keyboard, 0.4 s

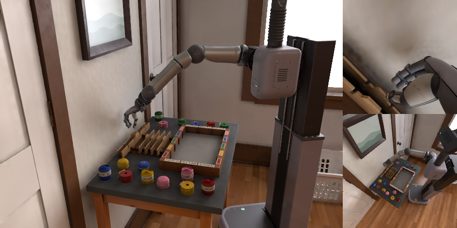R -213 587 1364, 0 100 0, -96 0 27, 14, tips 12 26 105, 18 53 106, 3 52 105, -10 53 102. Base. Camera 679, -1 36 93, 100 2 0

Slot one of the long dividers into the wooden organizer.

> a1 f39 s1 x1
